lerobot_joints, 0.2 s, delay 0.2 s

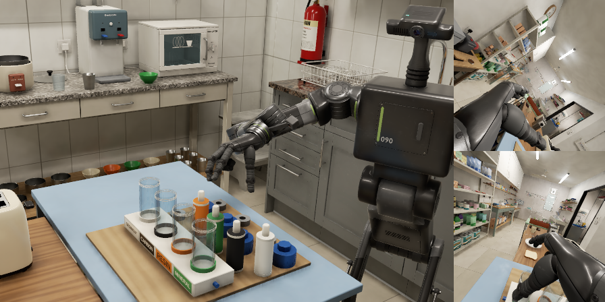R joints 57 47 -40 109 21 -76 75, 606 -269 1107, 55 17 -82, 77 -47 43, 96, tips 15 -12 123, 24 105 124, 6 106 125, -10 40 66, -21 39 60. L joints 28 31 7 116 71 -47 74, 517 219 1237, 31 -94 16, -94 -33 -5, 96, tips 15 12 123, 21 -106 124, 4 -106 125, -13 -107 122, -28 -104 102. Torso joints 318. Base. Camera 1593 293 1610, -81 -47 -35, -52 85 4
{"right_j1.pos": 56.6, "right_j2.pos": 46.6, "right_j3.pos": -39.5, "right_j4.pos": 109.4, "right_j5.pos": 20.7, "right_j6.pos": -75.6, "right_j7.pos": 74.6, "right_grip.pos": 100, "right_thumb_x.pos": 15.1, "right_thumb_y.pos": -12.3, "right_thumb_z.pos": 123.0, "right_index_x.pos": 23.9, "right_index_y.pos": 105.4, "right_index_z.pos": 124.4, "right_middle_x.pos": 5.9, "right_middle_y.pos": 106.3, "right_middle_z.pos": 125.3, "right_ring_x.pos": -10.2, "right_ring_y.pos": 39.9, "right_ring_z.pos": 65.9, "right_little_x.pos": -21.4, "right_little_y.pos": 38.8, "right_little_z.pos": 59.9, "left_j1.pos": 28.3, "left_j2.pos": 30.5, "left_j3.pos": 7.4, "left_j4.pos": 115.7, "left_j5.pos": 71.1, "left_j6.pos": -46.7, "left_j7.pos": 74.2, "left_grip.pos": 100, "left_thumb_x.pos": 15.0, "left_thumb_y.pos": 12.0, "left_thumb_z.pos": 123.1, "left_index_x.pos": 21.1, "left_index_y.pos": -105.6, "left_index_z.pos": 124.2, "left_middle_x.pos": 4.0, "left_middle_y.pos": -106.2, "left_middle_z.pos": 125.3, "left_ring_x.pos": -12.6, "left_ring_y.pos": -106.9, "left_ring_z.pos": 121.5, "left_little_x.pos": -28.1, "left_little_y.pos": -104.4, "left_little_z.pos": 102.2, "t1.pos": 317.8, "forward.pos": 0.0, "left.pos": 0.0, "turn_left.pos": 0.0}

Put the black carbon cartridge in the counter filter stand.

{"right_j1.pos": 61.9, "right_j2.pos": 48.2, "right_j3.pos": -45.8, "right_j4.pos": 108.7, "right_j5.pos": 29.7, "right_j6.pos": -88.0, "right_j7.pos": 94.0, "right_grip.pos": 100, "right_thumb_x.pos": 14.9, "right_thumb_y.pos": -12.0, "right_thumb_z.pos": 123.1, "right_index_x.pos": 23.1, "right_index_y.pos": 105.6, "right_index_z.pos": 124.2, "right_middle_x.pos": 6.0, "right_middle_y.pos": 106.3, "right_middle_z.pos": 125.3, "right_ring_x.pos": -9.5, "right_ring_y.pos": 40.0, "right_ring_z.pos": 65.9, "right_little_x.pos": -21.1, "right_little_y.pos": 38.8, "right_little_z.pos": 59.7, "left_j1.pos": 28.4, "left_j2.pos": 30.5, "left_j3.pos": 7.4, "left_j4.pos": 115.7, "left_j5.pos": 71.1, "left_j6.pos": -46.8, "left_j7.pos": 74.3, "left_grip.pos": 100, "left_thumb_x.pos": 15.0, "left_thumb_y.pos": 11.9, "left_thumb_z.pos": 123.1, "left_index_x.pos": 21.1, "left_index_y.pos": -105.6, "left_index_z.pos": 124.2, "left_middle_x.pos": 4.0, "left_middle_y.pos": -106.2, "left_middle_z.pos": 125.3, "left_ring_x.pos": -12.6, "left_ring_y.pos": -106.9, "left_ring_z.pos": 121.5, "left_little_x.pos": -28.2, "left_little_y.pos": -104.4, "left_little_z.pos": 102.2, "t1.pos": 317.0, "forward.pos": -0.3, "left.pos": 0.0, "turn_left.pos": 0.0}
